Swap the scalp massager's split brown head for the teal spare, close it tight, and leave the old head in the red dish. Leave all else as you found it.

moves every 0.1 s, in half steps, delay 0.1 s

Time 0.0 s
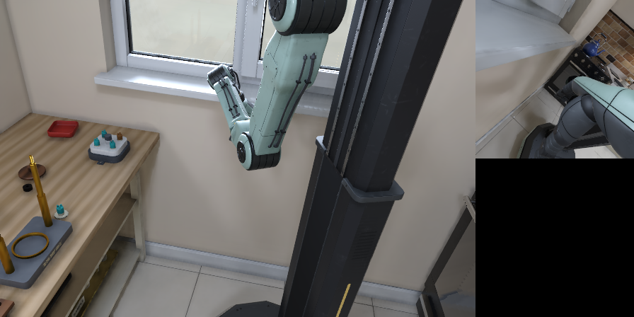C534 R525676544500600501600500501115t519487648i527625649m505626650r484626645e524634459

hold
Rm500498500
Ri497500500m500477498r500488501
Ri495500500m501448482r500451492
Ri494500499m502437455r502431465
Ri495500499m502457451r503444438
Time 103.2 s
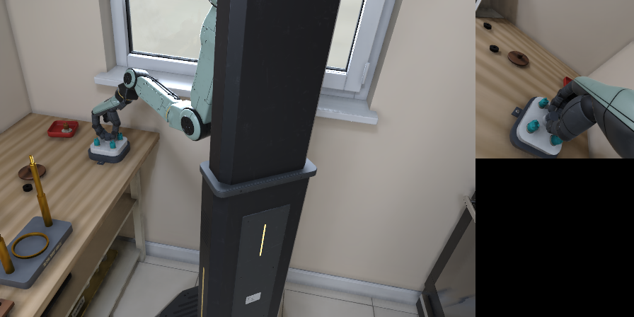C534 R392690557500600500404501528017t519538648i530574650m508574650r487552567e483635494

R501504497501554502500
R501504497502554499500
R499504498502554499500
R501504497500554500500
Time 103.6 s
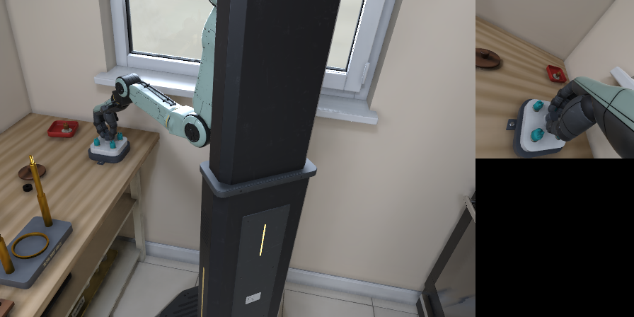C534 R392690557500600500424500564017t519538648i530574650m508574650r487552567e485636488

R501502497500554500500
R501504497501554497500
R501504497501556497500
R499504498500560500500
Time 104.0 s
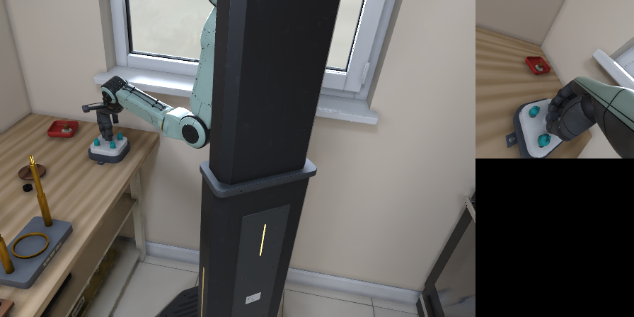C534 R392690557500600500456500590017t518538648i531574650m508574650r487552567e483636487

R499504498500564500500
R499502498499566498500
R499504498499570498500
R499504498499576498500
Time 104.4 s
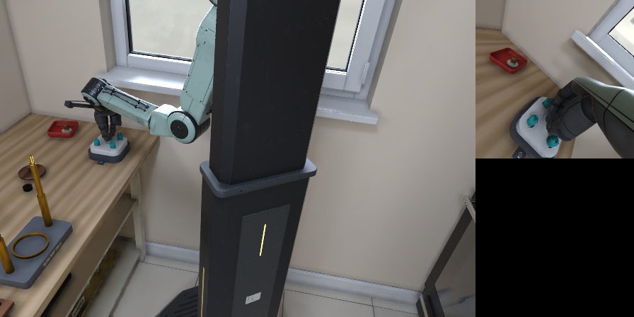C534 R391690557499600500504500600017t518538648i531574650m508574650r487552567e474634489

R499502498499580498500
R499502498499582498500
R499502498499580498500t503512496
R499502498499576498500
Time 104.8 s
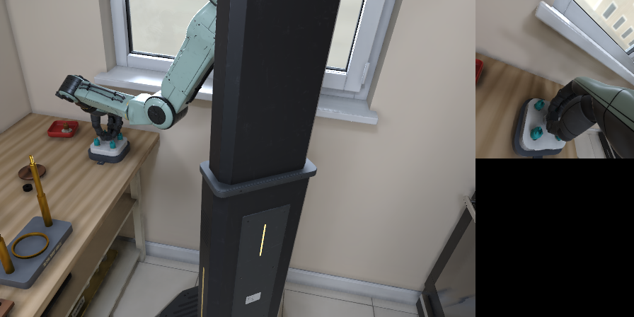C534 R391691557499600501566500575017t519538648i531574650m508574650r487552567e453624497

R499502498499572498500
R497502499499566498500
R498502501497556499500
R500502500497550499500
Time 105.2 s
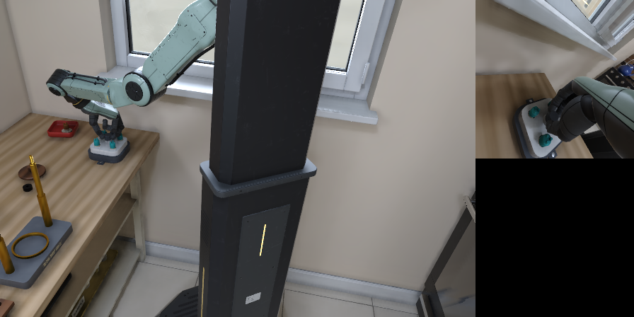C534 R391691557500600501594500535017t520538648i531574650m507574650r487552567e439612506

R500502500497548499500
R500502500497532499500
hold
hold
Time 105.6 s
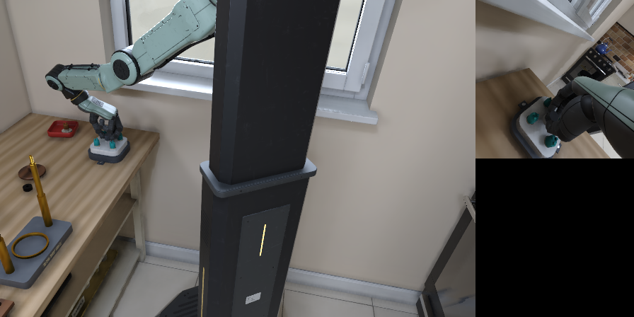C534 R391691557500600500599500512017t520538648i531574650m507574650r487552567e432603512

R499500498500502500500t501510498i499494498m500495498
R500500500500500500500t500504499i500498499m500498499
R500498500500488500500t499500500i500501500m500501500
R500496500500472500500
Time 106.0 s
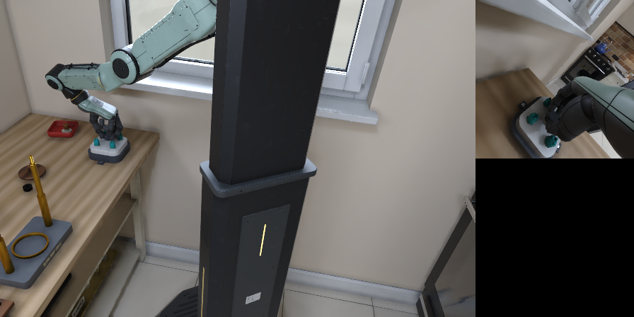C534 R391690557500600500599500515019t520537648i531575650m507575650r487552567e433604511

R502496499500456500500t500499500m500501500
R502498499500446500500i500501500m500501500
R502498499501440502500t500499500i500501500m500502500
R501498502501432502500i500501500
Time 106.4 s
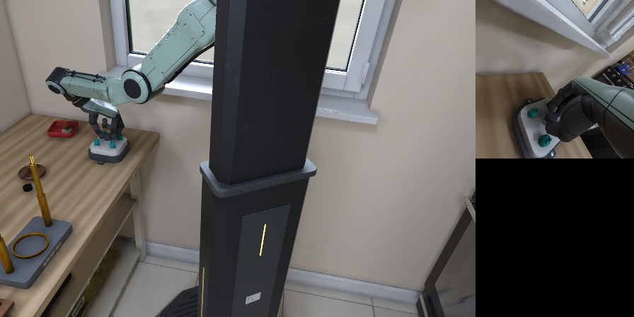C534 R391690557500600499589500546022t520536648i531577650m507576650r487552567e440613505

R502498499503426501500
R502498499503424501500
R502500499500422500500
R500500500500420500500
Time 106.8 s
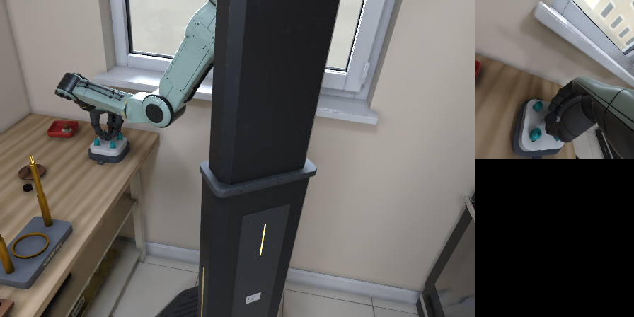C534 R391689557501600499543500590023t520535648i531578650m507578650r487552567e460628494

R501498502501422502500t500499500i500501500m500501500r500498503
R501498502501426502500r500497507
R500498500501430502500t500498500i500501500r500497508
R500500500502436503500r500499507
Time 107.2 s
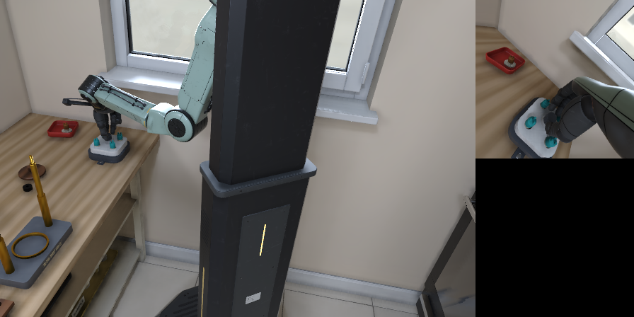C534 R391689557501600500493500600025t520535648i531578650m508578650r487549573e473633490

R501500502499440503500m501501500r500500505
R501500502499442503500r500500503
R500498500499444503500t500500501
R500500500499446503500
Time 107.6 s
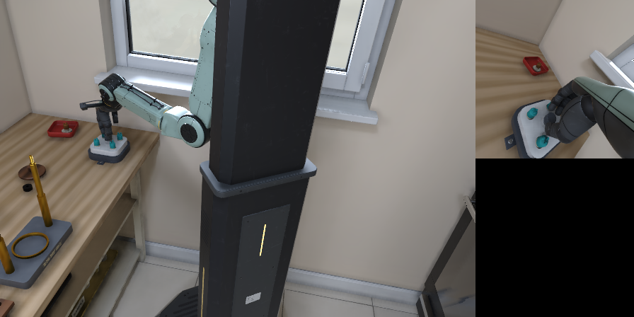C534 R392689557501600500445500583027t520533648i531579650m508579650r487549579e484636487

R498500501499446503500r500500501
R500502500498446501500
R501502502498446501500
R499500503498446501500
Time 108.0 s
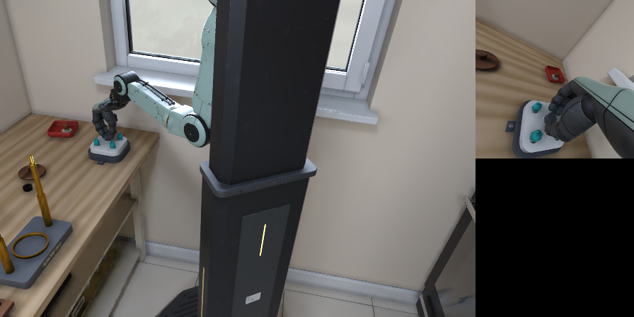C534 R391689557500600500418500558027t520533649i531579650m508579650r487549580e485636488

R498498501500446500500
R500500500500444500500
R500502500498440501500
R501500502498438501500
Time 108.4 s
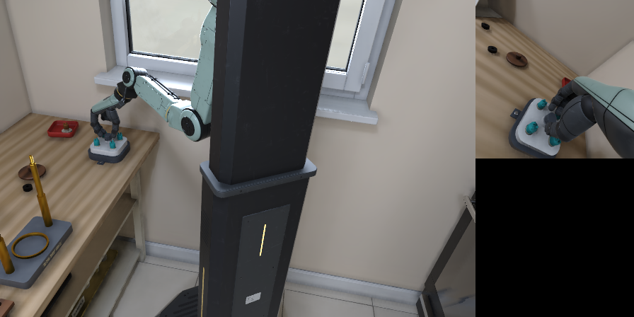C534 R391689557500600501401500512027t520533649i531579650m508579650r487549580e482634496

R501500502497436499500
R500500500499432498500
R498500501499426498500
R498502501497422499500
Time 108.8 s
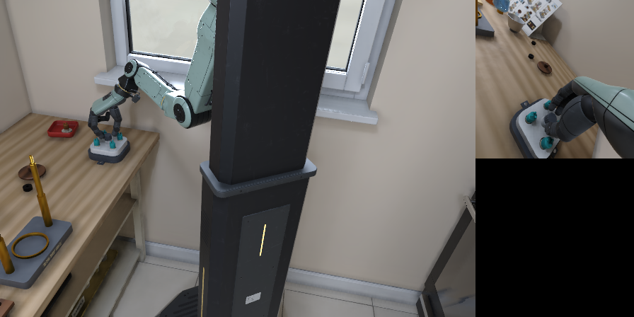C534 R391689557500600501408500460027t520533649i531579650m508579650r487549580e473629508

R501502502497422499500
R501502502499424498500
R500500500499426498500
R500498500499434498500
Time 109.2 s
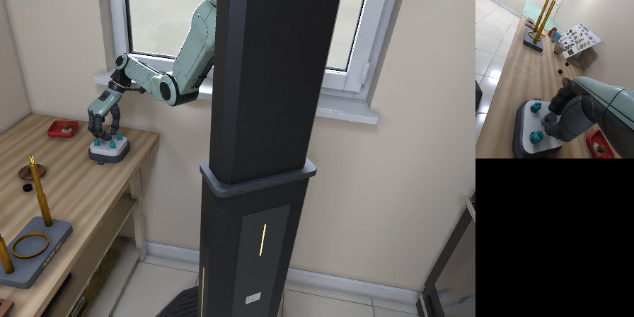C534 R391689557499600501440500420027t520533649i531579650m508579650r487549580e464621519

R499498498501442497500
R501500497501444497500
R500500500499458498500
R500498500499482498500
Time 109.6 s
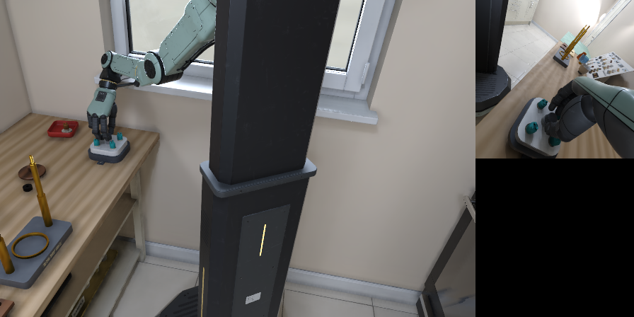C534 R391690557499600500481500402027t520533649i531579650m508579650r487549580e451608528

hold
hold
hold
R501502502t500505500i500496500m500496500
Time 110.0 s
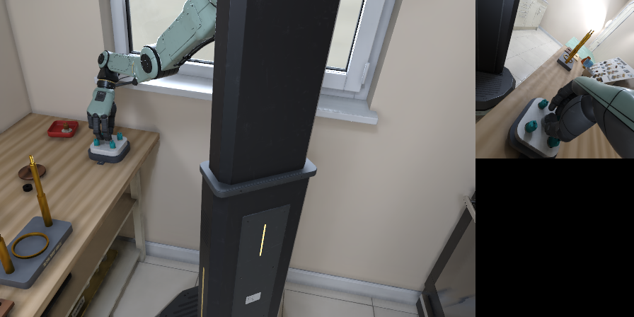C534 R391689557500600500485500401027t520533649i531579650m508579650r487549580e448605530

R501504502500502500500t500506500i500494500m500495500
R500502500500504500500t500501500i500494500m500495500
R502500499500506500500i500494500m500495500
R502500499500510500500t500506498i499498499m500498499
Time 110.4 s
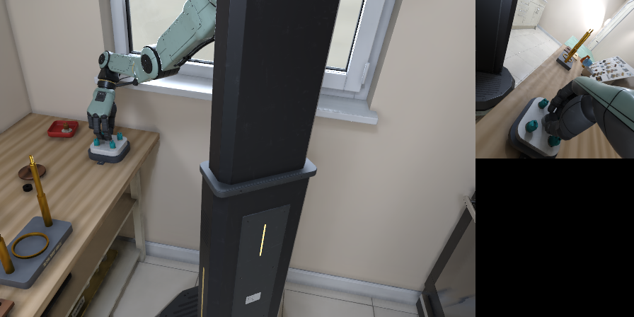C534 R391690557500600500482500402020t519535649i531573651m509575650r487549580e449606530

R500502500500516500500t501514497i499497498m499497498r500500497
R500500500500526500500t502519495i499495498m499495497r500500496
R500500500500538500500t503518495i499493498m499493497
R500500500500552500500r500500497
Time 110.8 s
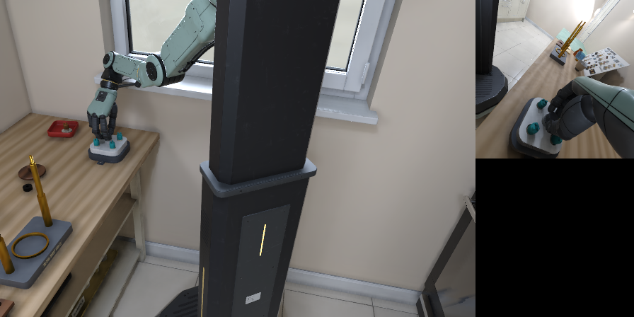C534 R392690557500600500467500406017t519538649i531573650m508575650r487549577e452610528

R501500497500566500500m500493497r500500497
R501500497501574502500r500500497
R500500500501580502500r500501497
R500500500500582500500t502516495r500501497
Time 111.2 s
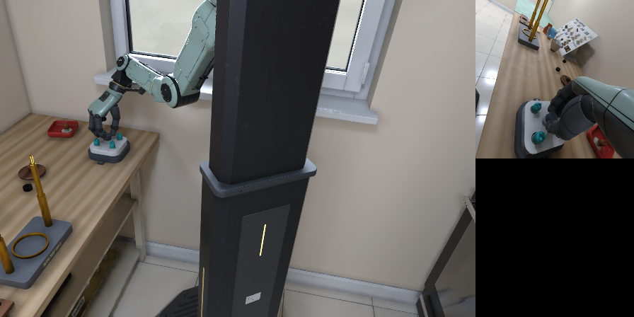C534 R392690557500600500424500434017t519538649i531573650m508575650r487549573e465622518

R500500500501580502500
R499500498501576502500i498492497r500501497
R500500500501570502500
R500500500503564501500
